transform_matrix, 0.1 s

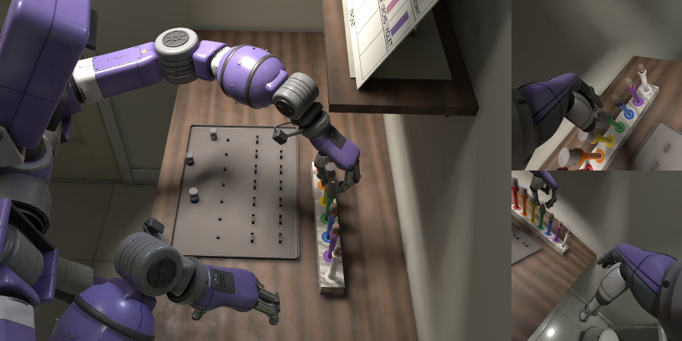R 430 -301 262, 0 0 -100, 100 0 0, 96, tips 15 -12 123, 21 106 124, 4 106 125, -13 107 122. L 674 -2 171, 0 -1 -100, -84 54 0, 20, tips 15 -26 124, 23 -61 126, 6 -61 125, -10 -43 56. Base. Camera 422 -679 1055, 8 64 -77, 99 -14 -1
right matrix: -0.003 1.000 -0.001 0.430 1.000 0.003 -0.002 -0.301 -0.002 -0.001 -1.000 0.262; gripper: 0.096; thumb: 0.015 -0.012 0.123; index: 0.021 0.106 0.124; middle: 0.004 0.106 0.125; ring: -0.013 0.107 0.122
left matrix: -0.543 -0.840 -0.002 0.674 -0.840 0.543 -0.010 -0.002 0.009 -0.003 -1.000 0.171; gripper: 0.020; thumb: 0.015 -0.026 0.124; index: 0.023 -0.061 0.126; middle: 0.006 -0.061 0.125; ring: -0.010 -0.043 0.056
base: 0.000 0.000 0.000

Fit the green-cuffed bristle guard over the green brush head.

right matrix: -0.003 1.000 -0.001 0.430 1.000 0.003 -0.003 -0.301 -0.003 -0.001 -1.000 0.262
left matrix: -0.547 -0.837 -0.002 0.672 -0.837 0.547 -0.010 -0.002 0.009 -0.003 -1.000 0.178; gripper: 0.026; thumb: 0.015 -0.021 0.124; index: 0.023 -0.068 0.126; middle: 0.006 -0.068 0.125; ring: -0.010 -0.042 0.058
